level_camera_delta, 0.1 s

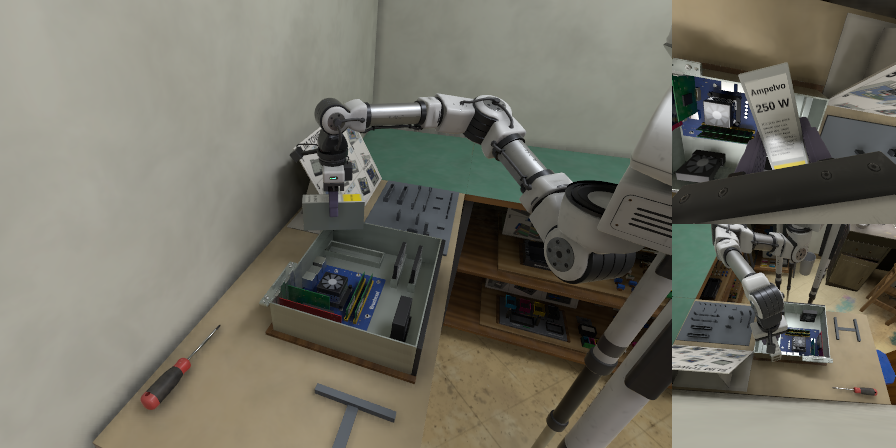R -7 460 755, 1 100 0, -5 0 100, 41. Base. Camera 623, 0 56 83, 100 0 0

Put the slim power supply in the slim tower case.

R536502505499532500490 B500500500
